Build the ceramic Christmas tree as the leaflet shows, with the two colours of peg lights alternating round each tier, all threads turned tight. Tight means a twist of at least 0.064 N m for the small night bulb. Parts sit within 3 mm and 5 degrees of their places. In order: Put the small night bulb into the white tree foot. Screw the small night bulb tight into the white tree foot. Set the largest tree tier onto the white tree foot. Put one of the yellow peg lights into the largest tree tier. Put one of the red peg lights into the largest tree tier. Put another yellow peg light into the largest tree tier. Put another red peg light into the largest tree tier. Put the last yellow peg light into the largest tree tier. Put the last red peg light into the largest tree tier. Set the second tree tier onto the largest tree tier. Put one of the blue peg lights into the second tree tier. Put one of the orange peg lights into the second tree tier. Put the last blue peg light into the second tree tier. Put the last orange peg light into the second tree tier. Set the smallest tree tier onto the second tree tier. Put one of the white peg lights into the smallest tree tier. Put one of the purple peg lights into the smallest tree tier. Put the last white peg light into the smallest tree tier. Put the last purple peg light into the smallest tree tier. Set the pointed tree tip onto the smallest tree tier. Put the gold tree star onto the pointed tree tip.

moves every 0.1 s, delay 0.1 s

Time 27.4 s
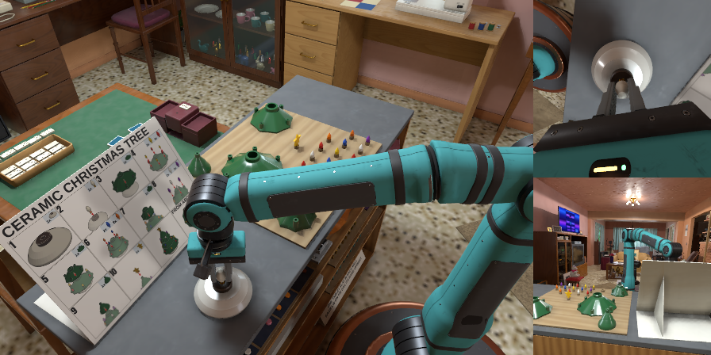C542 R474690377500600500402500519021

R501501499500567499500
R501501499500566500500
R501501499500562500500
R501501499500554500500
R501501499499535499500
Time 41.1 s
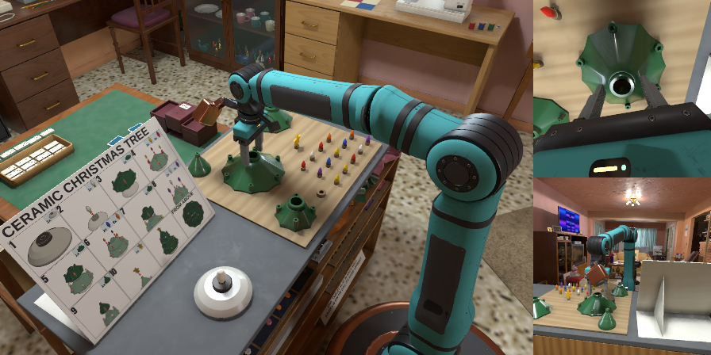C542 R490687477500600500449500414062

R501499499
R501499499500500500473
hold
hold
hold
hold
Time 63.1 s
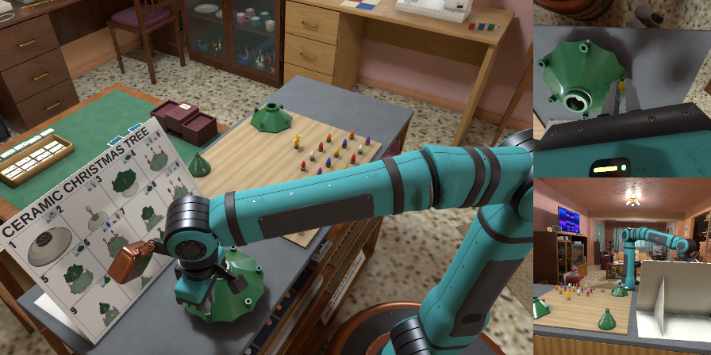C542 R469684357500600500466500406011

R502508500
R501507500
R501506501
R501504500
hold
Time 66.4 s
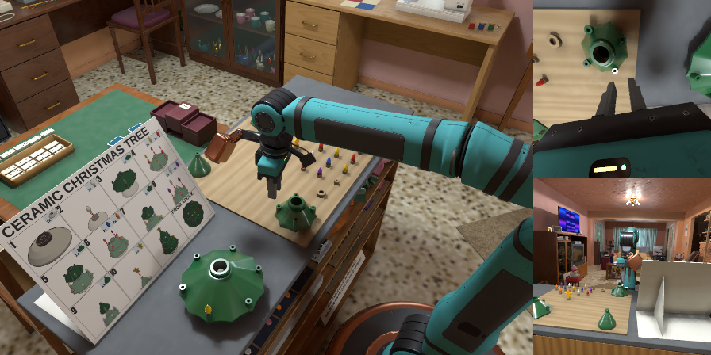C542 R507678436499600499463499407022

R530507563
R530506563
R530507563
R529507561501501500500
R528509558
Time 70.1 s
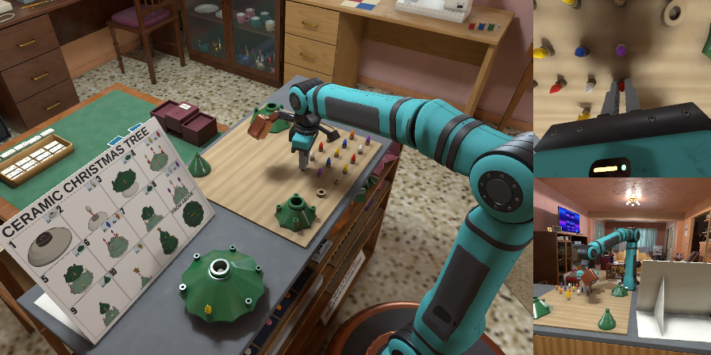C542 R528698478500600500461499408011

R501499499500500500497
R500499499501500500497
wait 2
R501499499500500500500
hold
R501498499
R500491499
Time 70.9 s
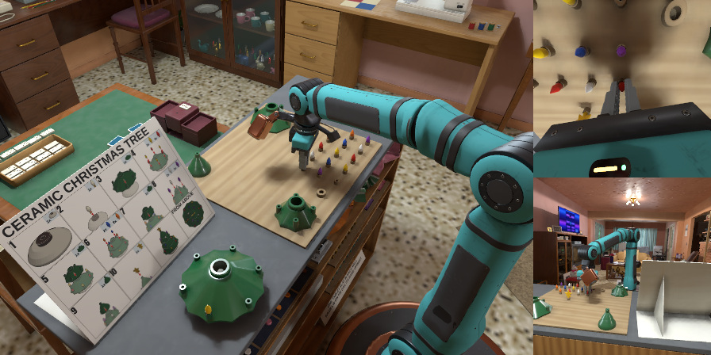C542 R528698478500600500461500408011

R500482498
R499466494
R497455486
R492453470
R487461455
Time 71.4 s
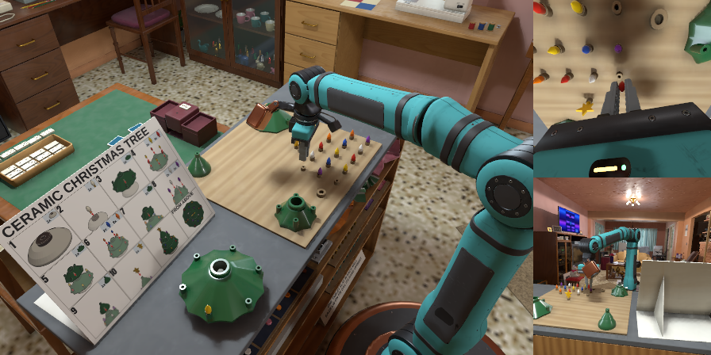C542 R527684474500600500461500408011

R483475443500501500500
R481487437
R480494435
R480497434499501500500
R481497434
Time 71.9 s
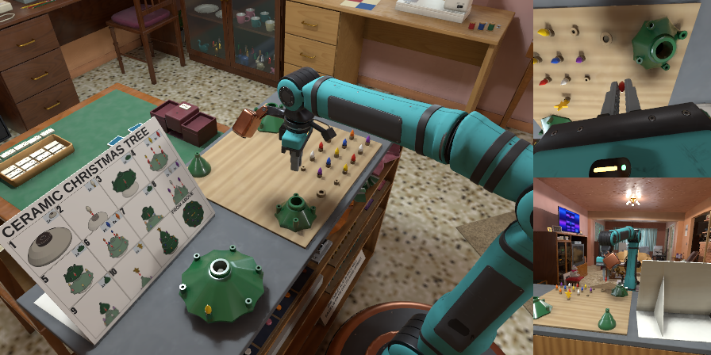C542 R518678449500600501460501408011

R481497433
R481497433
R480497433499501501500
R480498434
R480497434
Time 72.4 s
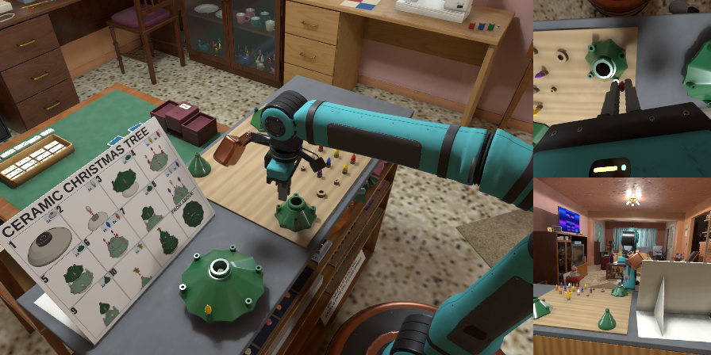C542 R508677420500600501459501409011

R480497434
R480497433499501500500
R481497433
R481497433
R480497434499501501500
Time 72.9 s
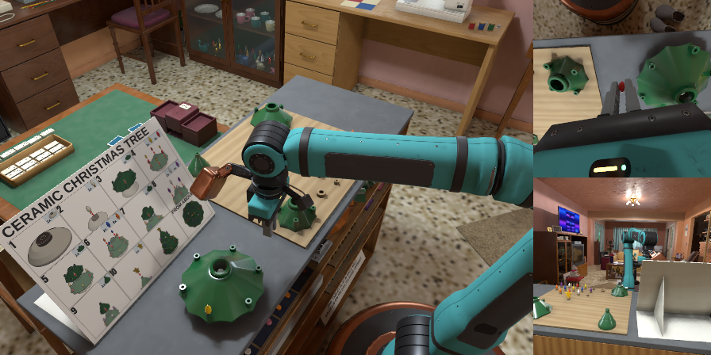C542 R500676395501600501458501409011

R480498434
R481499437
R483503441
R486512455
R491521469
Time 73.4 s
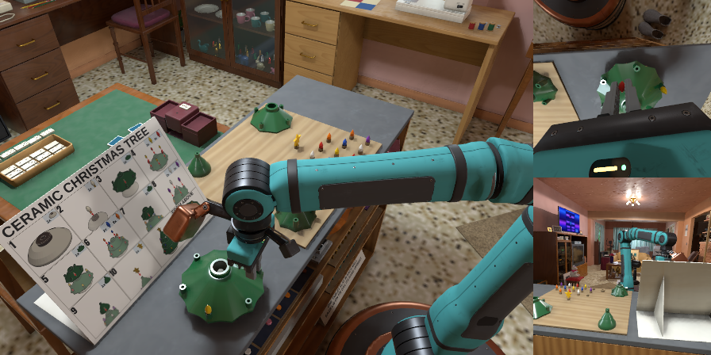C542 R491675368500600501458501409011

R496523484499501500500
R499518493
R500510498
hold
hold
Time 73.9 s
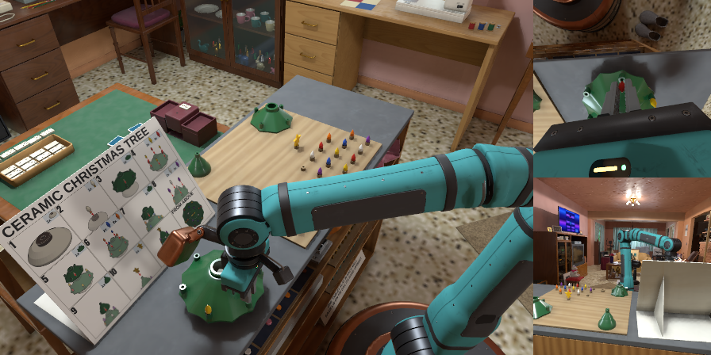C542 R489683362500600500457500410011

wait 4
R501499501
hold
hold
hold
R502502500
R502506499
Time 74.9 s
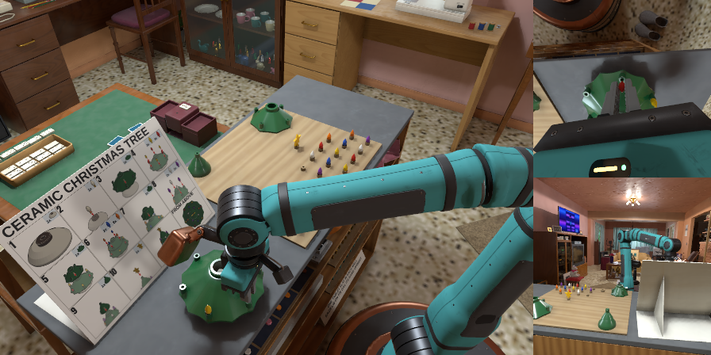C542 R489683362500600500457500410011

R502508499
R501508499
R501507500
R501507500
hold
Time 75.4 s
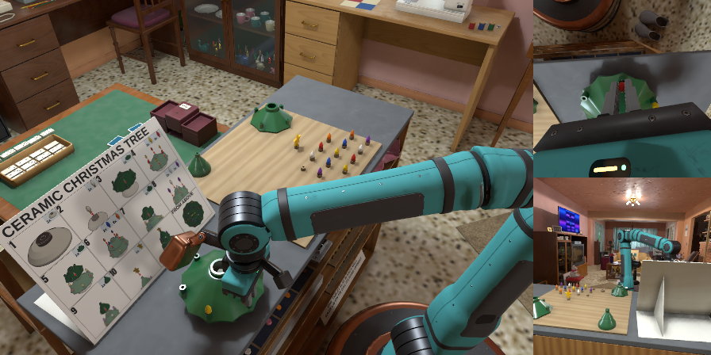C542 R489687362500600500457500410011

hold
hold
hold
R501500500500500500511
hold
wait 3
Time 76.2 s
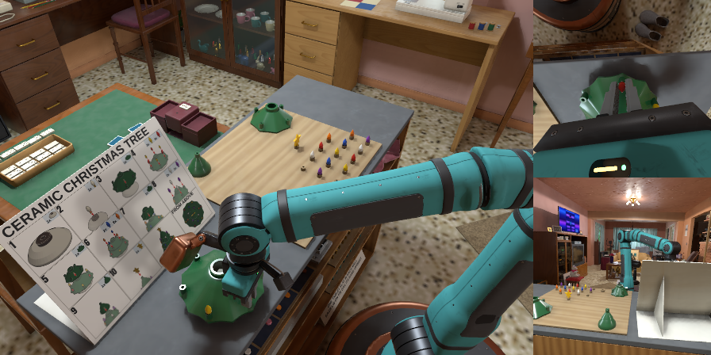C542 R489688362500600500457500410022

hold
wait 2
R501491500
R502483500
R504472504
R507467510
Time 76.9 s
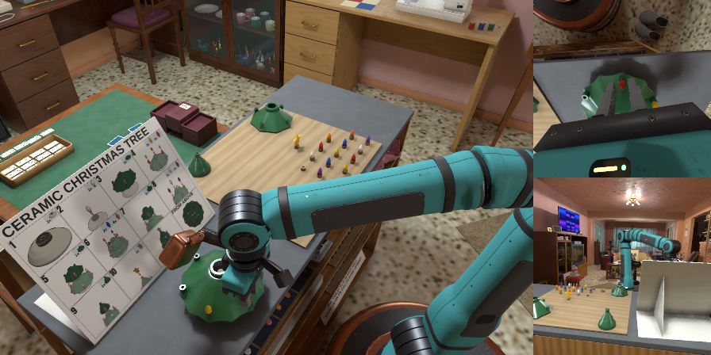C542 R489683362500600500457500410022

R514473523
R522484536
R529495548
R533500554
R535503557
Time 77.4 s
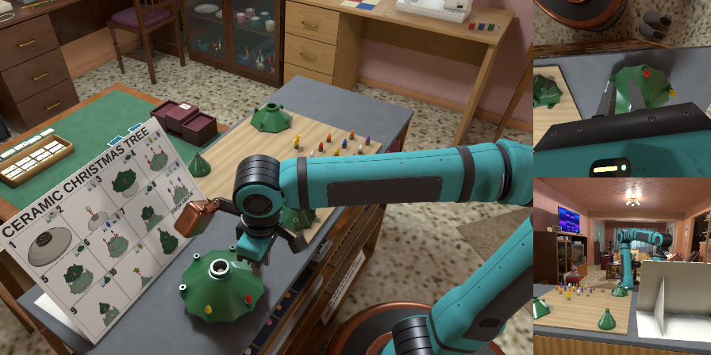C542 R499677378500600499457499410022

R535503558
R535503558
R535504558
R535504558
R535504558
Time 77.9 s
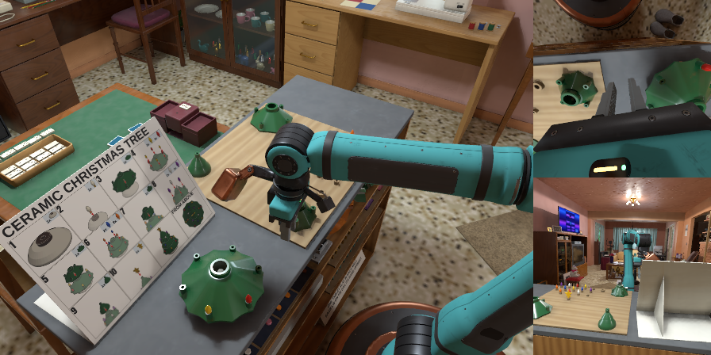C542 R514678402500600499457499410022

R535504558
R535503559
R535503559
R535503559
R536504558
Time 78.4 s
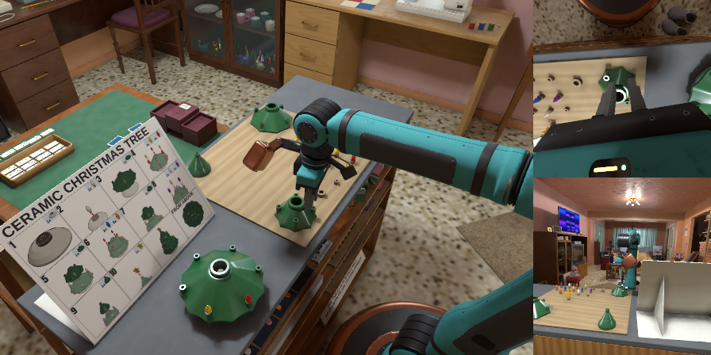C542 R529680427499600499457499410022

R536504558
R536504558
R535504559
R535504559
R535503559
